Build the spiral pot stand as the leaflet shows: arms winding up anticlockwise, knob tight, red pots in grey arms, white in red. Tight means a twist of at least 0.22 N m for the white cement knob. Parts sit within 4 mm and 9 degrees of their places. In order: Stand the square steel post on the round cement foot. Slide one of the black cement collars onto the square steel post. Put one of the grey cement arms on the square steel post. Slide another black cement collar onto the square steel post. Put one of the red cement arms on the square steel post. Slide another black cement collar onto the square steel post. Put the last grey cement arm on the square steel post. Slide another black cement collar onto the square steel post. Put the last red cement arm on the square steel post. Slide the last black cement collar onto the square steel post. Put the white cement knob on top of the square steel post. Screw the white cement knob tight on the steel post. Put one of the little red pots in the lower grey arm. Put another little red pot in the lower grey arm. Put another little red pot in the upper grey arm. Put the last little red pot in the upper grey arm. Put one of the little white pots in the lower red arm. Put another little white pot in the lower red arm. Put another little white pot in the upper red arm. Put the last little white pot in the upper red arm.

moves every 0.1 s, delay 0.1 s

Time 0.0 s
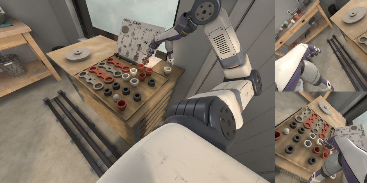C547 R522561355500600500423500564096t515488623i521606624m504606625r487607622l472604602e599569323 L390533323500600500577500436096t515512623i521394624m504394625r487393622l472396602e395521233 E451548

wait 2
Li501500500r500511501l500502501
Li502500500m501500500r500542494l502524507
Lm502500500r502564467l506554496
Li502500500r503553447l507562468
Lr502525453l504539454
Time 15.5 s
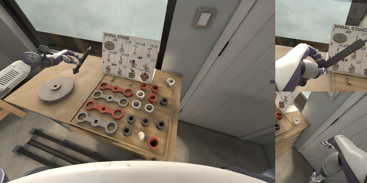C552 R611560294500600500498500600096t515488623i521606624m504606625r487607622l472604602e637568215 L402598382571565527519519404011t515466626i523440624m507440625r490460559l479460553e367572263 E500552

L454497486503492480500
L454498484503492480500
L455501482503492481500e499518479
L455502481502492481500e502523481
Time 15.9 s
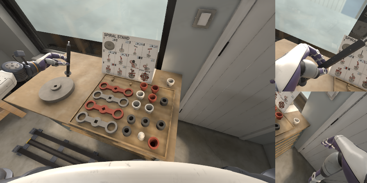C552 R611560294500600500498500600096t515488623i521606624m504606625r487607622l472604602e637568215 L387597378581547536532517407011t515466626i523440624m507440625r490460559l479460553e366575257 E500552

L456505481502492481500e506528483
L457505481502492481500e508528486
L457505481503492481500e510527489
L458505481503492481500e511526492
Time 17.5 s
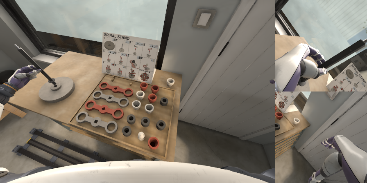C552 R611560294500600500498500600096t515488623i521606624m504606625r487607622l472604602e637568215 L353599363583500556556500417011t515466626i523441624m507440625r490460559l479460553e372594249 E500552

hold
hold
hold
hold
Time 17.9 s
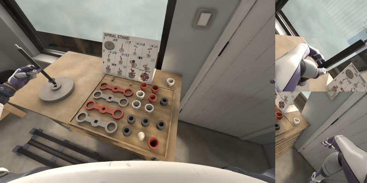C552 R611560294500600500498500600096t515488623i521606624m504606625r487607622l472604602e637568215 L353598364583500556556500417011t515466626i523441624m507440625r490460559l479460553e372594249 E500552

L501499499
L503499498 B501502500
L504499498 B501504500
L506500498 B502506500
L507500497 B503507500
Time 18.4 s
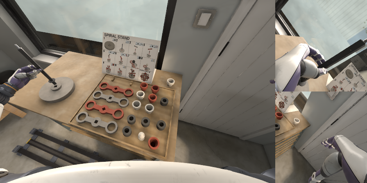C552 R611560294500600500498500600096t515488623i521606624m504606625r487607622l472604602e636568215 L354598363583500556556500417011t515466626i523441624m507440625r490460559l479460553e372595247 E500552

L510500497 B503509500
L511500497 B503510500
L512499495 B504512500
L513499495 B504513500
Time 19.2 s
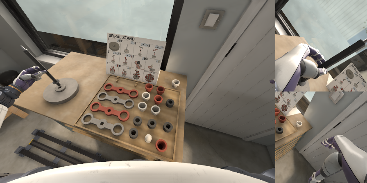C552 R611560294500600500498500600096t515488623i521606624m504606625r487607622l472604602e637568215 L363599361583500556556500417011t515466626i523441624m507440625r490460559l479460553e373597240 E500552

L517499493e499501486 B506517500
L517499494e499501487 B506517500
L518500495e500501487 B505517500
L518500494e501502488 B505516500
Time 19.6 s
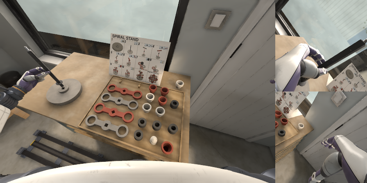C552 R611560294500600500498500600096t515488623i521606624m504606625r487607622l472604602e637568215 L369598358583500556556500417011t515466626i523441624m507440625r490460559l479460553e373597235 E500552

L518499493e502502488 B506516500
L518499494e502502489 B505516500
L517499495e501501490 B505515500
L515500494 B505514500
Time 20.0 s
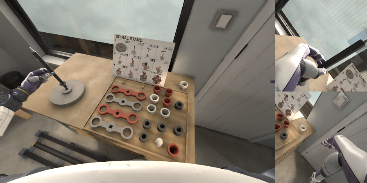C552 R611560294500600500498500600096t515488623i521606624m504606625r487607622l472604602e637568215 L376598356583500556556500417011t515466626i523441624m507440625r490460559l479460553e373598230 E500552

L515499495 B504514500
L514499495 B504513500
L512498495 B504511500
L511500497 B503509500
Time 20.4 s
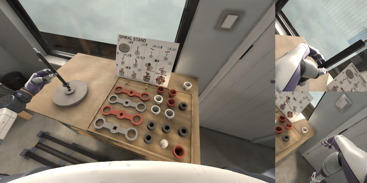C552 R611560294500600500498500600096t515488623i521606624m504606625r487607622l472604602e636568215 L382598354583500556556500417011t515466626i523441624m507440625r490460559l479460553e373599227 E500552

L510500497 B503508500
L509499497 B502507500
L506499498 B501506500
L504499498 B501504500
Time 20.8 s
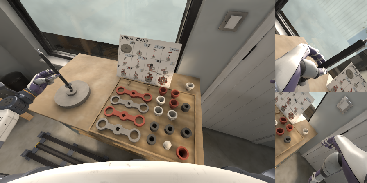C552 R611560294500600500498500600096t515488623i521606624m504606625r487607622l472604602e637568215 L385598353583500556556500417011t515466626i523441624m507440625r490460559l479460553e374599225 E500552

hold
hold
hold
hold
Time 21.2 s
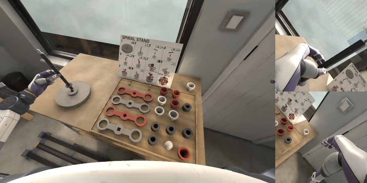C552 R611560294500600500498500600096t515488623i521606624m504606625r487607622l472604602e637568215 L387598353583500556556500417011t515466626i523441624m507440625r490460559l479460553e374599225 E500552

hold
hold
hold
hold
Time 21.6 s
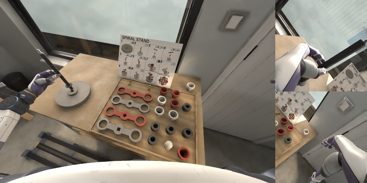C552 R611560294500600500498500600096t515488623i521606624m504606625r487607622l472604602e637568215 L387598353583500556556500417011t515466626i523441624m507440625r490460559l479460553e374599225 E500552

hold
L500500500500503500500
L499501501499507500500e500501509
L499501501499509500500
L499501501499509501500e501503513
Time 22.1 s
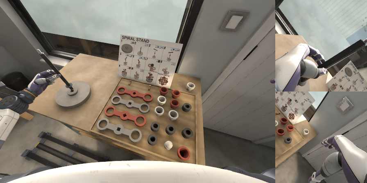C552 R611560294500600500498500600096t515488623i521606624m504606625r487607622l472604602e637568215 L386599353586501551551499414011t515466626i523441624m507440625r490460559l479460553e374599227 E500552

L499501501499509501500
L499501501499509500500
L499501501499510500500e502502516
L499501501499510500500
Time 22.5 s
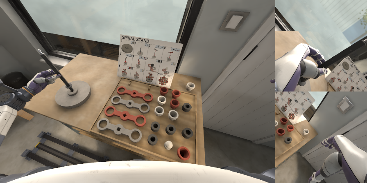C552 R611560294500600500498500600096t515488623i521606624m504606625r487607622l472604602e637568215 L386599353591502541541499409011t515466626i523441624m507440625r490460559l479460553e374600232 E500552

L499501501499509501500
L499501501499509501500
L499501501499509501500
L499501501499509500500
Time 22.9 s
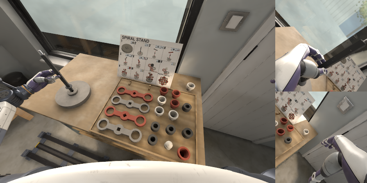C552 R611560294500600500498500600096t515488623i521606624m504606625r487607622l472604602e637568215 L386600353596503529529498404011t515466626i523441624m507440625r490460559l479460553e374600238 E500552

hold
L500500500500503500500
hold
hold
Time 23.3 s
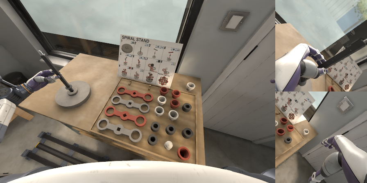C552 R611560294500600500498500600096t515488623i521606624m504606625r487607622l472604602e637568215 L386600353597503523523497403011t515466626i523441624m507440625r490460559l479460553e374599242 E500552

hold
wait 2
L501500501
hold
L501502501500499500500
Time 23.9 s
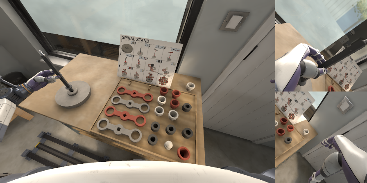C552 R611560294500600500498500600096t515488623i521606624m504606625r487607622l472604602e637568215 L386600353597503522523497403011t515466626i523441624m507440625r490460559l479460553e374599242 E500552

L501504500
L501506500
L500505500
hold
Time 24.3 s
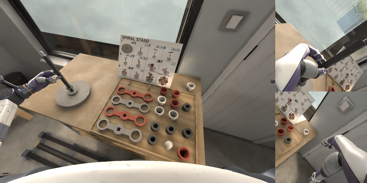C552 R611560294500600500498500600096t515488623i521606624m504606625r487607622l472604602e637568215 L386602354597503523523497403011t515466626i523441624m507440625r490460559l479460553e375600243 E500552

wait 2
L500501500
L500498500
L500496500
L500494500
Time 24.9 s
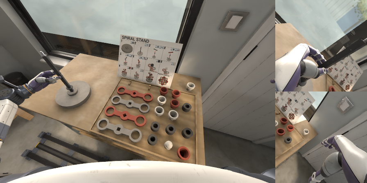C552 R611560294500600500498500600096t515488623i521606624m504606625r487607622l472604602e637568215 L386602354597503523523497403011t515466626i523441624m507440625r490460559l479460553e375600243 E500552

L500496500
L499499499501499500500
L499503500
L499504500
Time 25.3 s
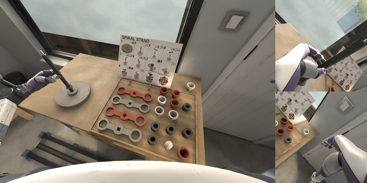C552 R611560294500600500498500600096t515488623i521606624m504606625r487607622l472604602e637568215 L386601354597503524524497403011t515466626i523441624m507440625r490460559l479460553e374599242 E500552

L500504500
L500505500
L500505500
hold
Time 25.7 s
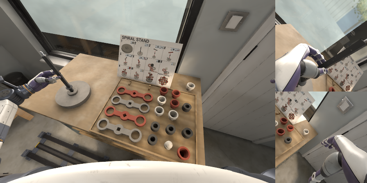C552 R611560294500600500498500600096t515488623i521606624m504606625r487607622l472604602e637568215 L386602354597503524524498403011t516466627i523441624m507440625r490460559l479460553e375600243 E500552

hold
L500502500
L501500500
L500497500
L500496500
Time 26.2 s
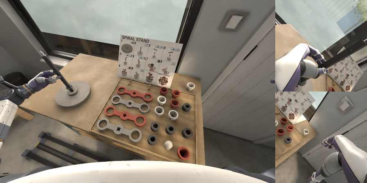C552 R611560294500600500498500600096t515488623i521606624m504606625r487607622l472604602e637568215 L386602354597503524524498403011t516466627i523441624m507440625r490460559l479460553e375600242 E500552

L500497499
L501499498500501499500
L501501498
L500503499
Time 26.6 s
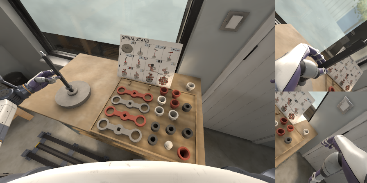C552 R611560294500600500498500600096t515488623i521606624m504606625r487607622l472604602e637568215 L386601353597503524524498403011t515466626i523441624m507440625r490460559l479460553e375600242 E500552

L500504500
L500505500
hold
hold
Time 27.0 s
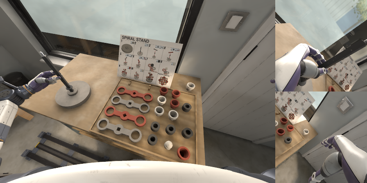C552 R611560294500600500498500600096t515488623i521606624m504606625r487607622l472604602e637568215 L386602353597502523523498403011t516466627i523441624m507440625r490460559l479460553e375600243 E500552

hold
L500501501
L500499500
L500497500
L500495500
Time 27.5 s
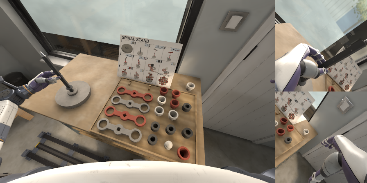C552 R611560294500600500498500600096t515488623i521606624m504606625r487607622l472604602e637568215 L386602353597502523523498403011t515466627i523441624m507440625r490460559l479460553e375600243 E500552

L500496500500499500500
L500498499500498499500
L500502499
L500504499
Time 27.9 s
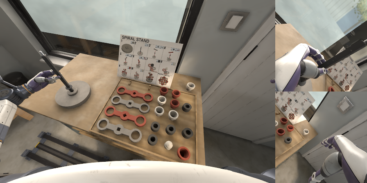C552 R611560294500600500498500600096t515488623i521606624m504606625r487607622l472604602e637568215 L386601353597502524524497403011t515466626i523441624m507440625r490460559l479460553e375600241 E500552

L500504500
L500504500
L500504500
hold
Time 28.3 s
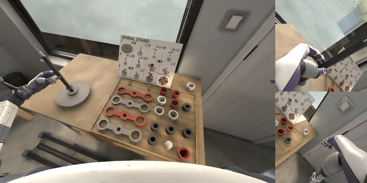C552 R611560294500600500498500600096t515488623i521606624m504606625r487607622l472604602e637568215 L386602353597501525525498403011t515466627i523441624m507440625r490460559l479460553e376601242 E500552

hold
L500501500
L500499500
L500497500
L500495500
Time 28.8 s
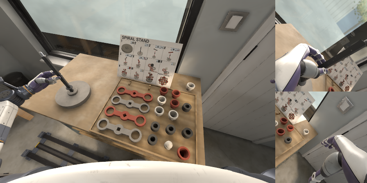C552 R611560294500600500498500600096t515488623i521606624m504606625r487607622l472604602e637568215 L386602353597501525525497403011t515466627i523441624m507440625r490460559l479460553e376601242 E500552

L501496501
L502498502
L503501502
L502503501
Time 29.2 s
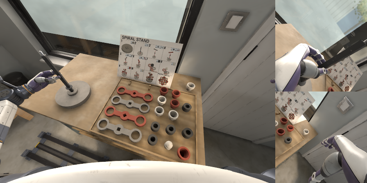C552 R611560294500600500498500600096t515488623i521606624m504606625r487607622l472604602e637568215 L386601353597502525525497403011t515466626i523441624m507440625r490460559l479460553e375601242 E500552

L501505500
L500505500
L500505500
hold
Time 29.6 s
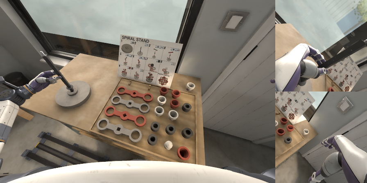C552 R611560294500600500498500600096t515488623i521606624m504606625r487607622l472604602e637568215 L386602354597501525525498403011t516466627i523441624m507440625r490460559l479460553e376601242 E500552

hold
L500502500
L500500500
L500497500
L500496500
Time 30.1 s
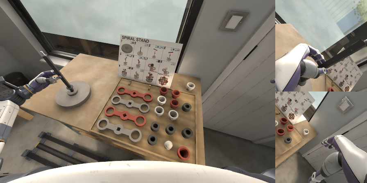C552 R611560294500600500498500600096t515488623i521606624m504606625r487607622l472604602e637568215 L386602354597501525525498403011t516466627i523441624m507440625r490460559l479460553e376601242 E500552

L500497498
L499499496500501500500e497496498
L499501496
L500503498
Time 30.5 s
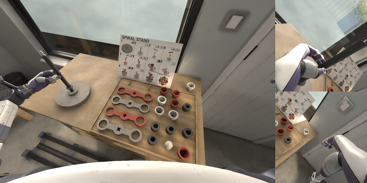C552 R611560294500600500498500600096t515488623i521606624m504606625r487607622l472604602e637568215 L386601353597502525525497403011t515466626i523441624m507440625r490460559l479460553e375600241 E500552

L500504500
L500505500
L500505500
hold
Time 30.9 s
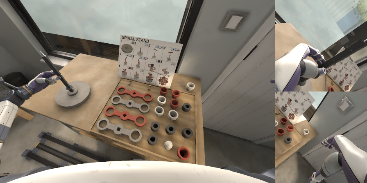C552 R611560294500600500498500600096t515488623i521606624m504606625r487607622l472604602e637568215 L386602353597501524524498403011t516466627i523441624m507440625r490460559l479460553e375601242 E500552

hold
L500502500
L500500500
L500498500
L500496500
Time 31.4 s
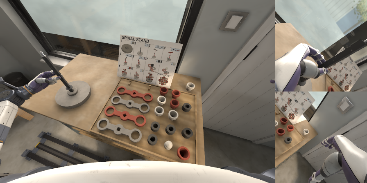C552 R611560294500600500498500600096t515488623i521606624m504606625r487607622l472604602e637568215 L386602353597501524524497403011t516466627i523441624m507440625r490460559l479460553e375600241 E500552

L499497501
L497499501
L497502501501500499500
L499503500
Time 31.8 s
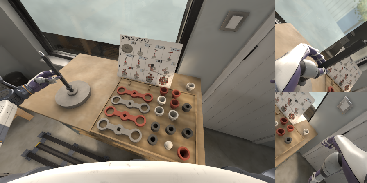C552 R611560294500600500498500600096t515488623i521606624m504606625r487607622l472604602e637568215 L386601353597502524524497403011t515466627i523441624m507440625r490460559l479460553e375600242 E500552

L500504500
L500504500
L500504500
hold
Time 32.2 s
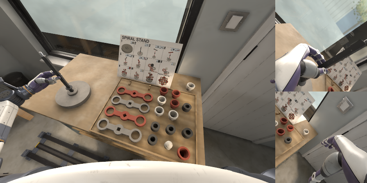C552 R611560294500600500498500600096t515488623i521606624m504606625r487607622l472604602e637568215 L385602353597500524524498403011t516466627i523441624m507440625r490460559l479460553e376601242 E500552

hold
L500502501
L500499500
L500497500
L500495500
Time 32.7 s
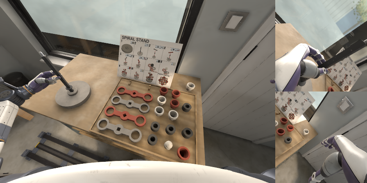C552 R611560294500600500498500600096t515488623i521606624m504606625r487607622l472604602e637568215 L385602353597501524524498403011t515466627i523441624m507440625r490460559l479460553e376601243 E500552

hold
hold
hold
hold
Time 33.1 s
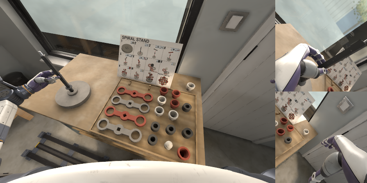C552 R611560294500600500498500600096t515488623i521606624m504606625r487607622l472604602e637568215 L385601353597501524524498403011t515466627i523441624m507440625r490460559l479460553e375600242 E500552

L501498501499503500500
L501498502499506500500
L501497502499508501500
L501498502499507501500
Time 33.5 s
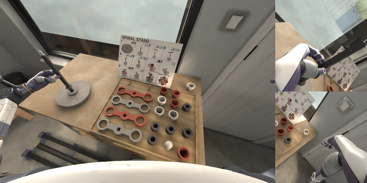C552 R611560294500600500498500600096t515488623i521606624m504606625r487607622l472604602e637568215 L386601353598501519519497402011t515466627i523441624m507440625r490460559l479460553e375600244 E500552

hold
L501499500500502500500
hold
L500500500
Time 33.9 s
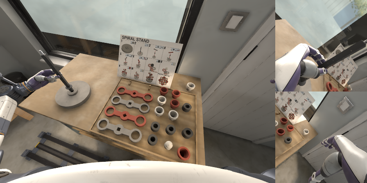C552 R611560294500600500498500600096t515488623i521606624m504606625r487607622l472604602e637568215 L386600353599502514514496401011t515466627i523441624m507440625r490460559l479460553e375598248 E500552

hold
hold
hold
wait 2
L500502499
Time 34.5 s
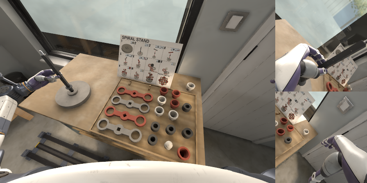C552 R611560294500600500498500600096t515488623i521606624m504606625r487607622l472604602e637568215 L386600354599502514514496401011t515466627i523441624m507440625r490460559l479460553e375598248 E500552

L500504499
L500506499
L501505500
L501503500
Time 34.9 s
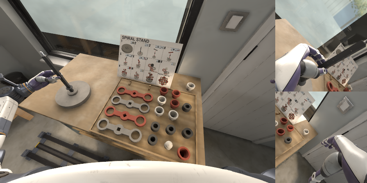C552 R611560294500600500498500600096t515488623i521606624m504606625r487607622l472604602e637568215 L386602353599502514514496401011t515466627i523441624m507440625r490460559l479460553e375599248 E500552

hold
hold
L500506500
L500512500
L500516500
